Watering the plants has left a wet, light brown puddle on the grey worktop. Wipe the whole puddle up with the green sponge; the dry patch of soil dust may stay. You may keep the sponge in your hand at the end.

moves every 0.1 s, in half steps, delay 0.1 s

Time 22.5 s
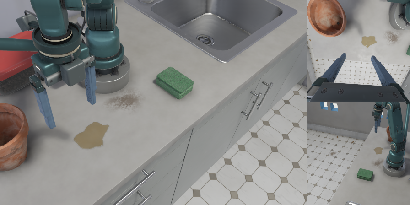C548 R469611341500600500572500569080

hold
R512500514
R532500533
R554502560
R574502579500498500500
R584504592
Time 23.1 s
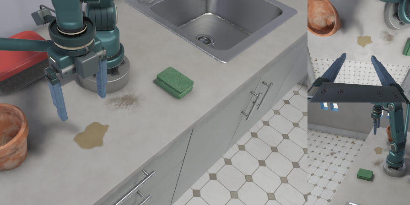C548 R476611348500600500572500569080

R587506595
R589508597
R589510599502498498500
R589512599
R589516599
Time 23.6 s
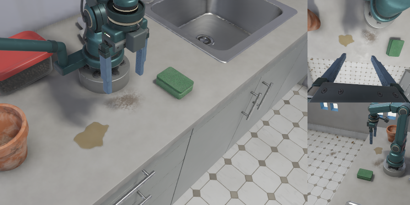C548 R495612368499600499571501570080

R589520597
R589526597502498498500
R587534595
R585542595
R579556588
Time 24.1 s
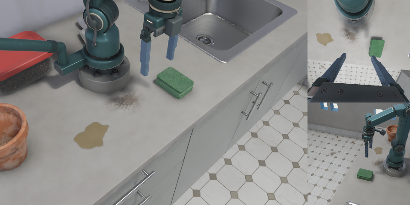C548 R514618388499600499570501571080

R572572581
R557578562
R537574540502498500500
R520554521
R508530509
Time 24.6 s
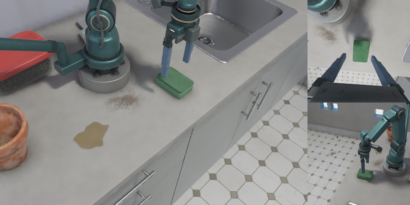C548 R526633402499600499570501572080

R502512502502500498500
hold
hold
R502504502
R503528504
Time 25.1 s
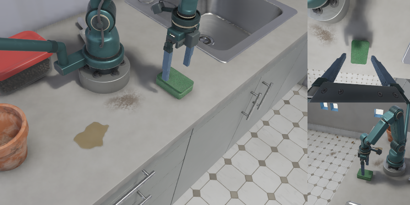C548 R527635403500600500570500572080

R503554504
R500564502500498500500
R500556502
R500538500
R500522500
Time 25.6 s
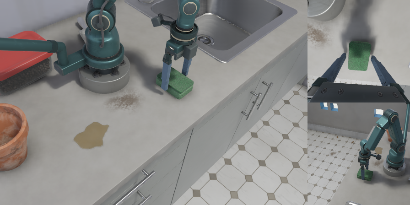C548 R527646403500600500569500572080

hold
R500504500
hold
R500500500500500500464
hold
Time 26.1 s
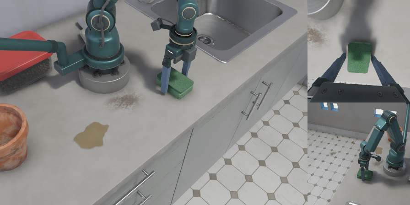C548 R527648403500600500569500572075

hold
hold
hold
hold
R488476490
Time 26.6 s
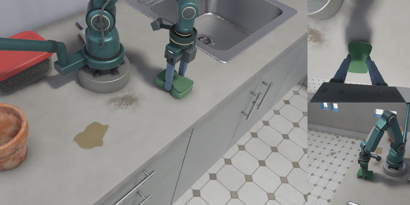C548 R527648403500600500569500572046

R474454476
R448444454500498500500
R424450435
R406464422498496502500
R399476415498496502500
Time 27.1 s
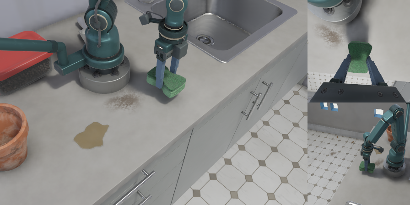C548 R518639395501600501568499573046

R396490412498496502500
R396500412498496502500
R394512412498496502500
R399524417498496502500
R418536434498496502500
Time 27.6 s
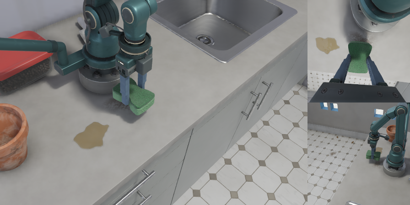C548 R496638376501600501566499575046

R442540455
R467532475
hold
R495506495
hold
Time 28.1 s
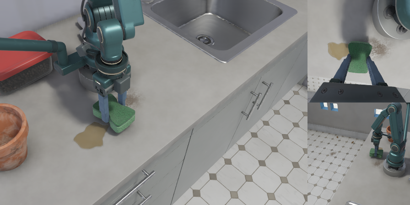C548 R486644369500600500565499576046

hold
hold
R500514498
R497526494
R495530493
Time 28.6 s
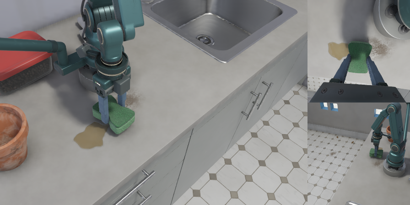C548 R486645369500600500565500576046

R490524489
R483514481
R475506472
R467504461
R462502456
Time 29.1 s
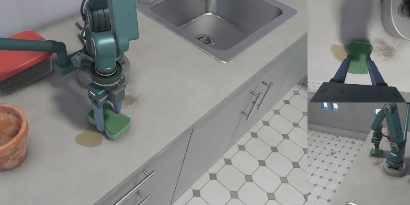C548 R483649365500600501565499576046

R460502454
R460502452
R460502452
R458502452
R458502452
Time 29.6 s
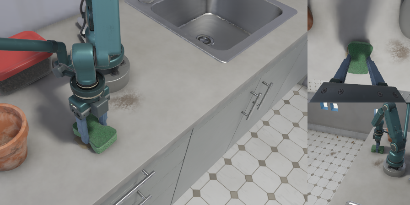C548 R475649355501600501565499576046

R458502452
R462502454
R465500459
R475486472
R485468482
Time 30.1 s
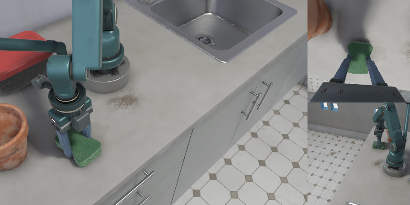C548 R467648346501600501565499576046

R492438491
R495414495
R498400498
R502398502
R503406504
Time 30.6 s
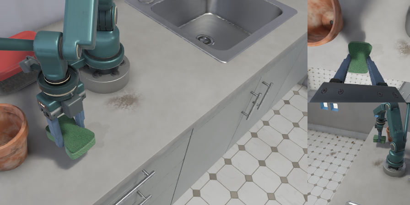C548 R465633344500600500565500576046

R505422505
R503452504
R502478502
hold
hold
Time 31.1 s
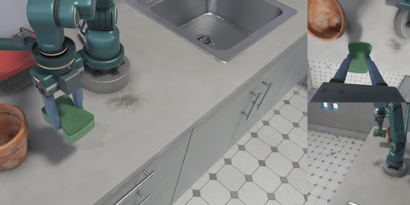C548 R466620345500600500565500576046

R500500502
hold
hold
hold
hold
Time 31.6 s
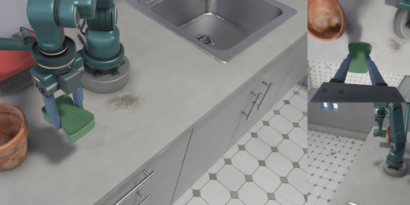C548 R466620345500600500565500576046

hold
hold
hold
hold
hold
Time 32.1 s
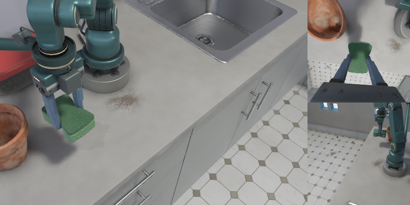C548 R466620345500600500565500576046

hold
hold
hold
hold
hold
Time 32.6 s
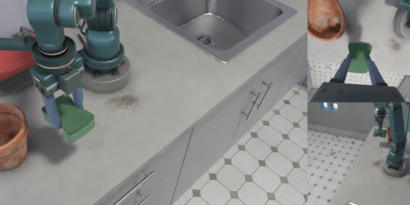C548 R466620345500600500565500576046

done
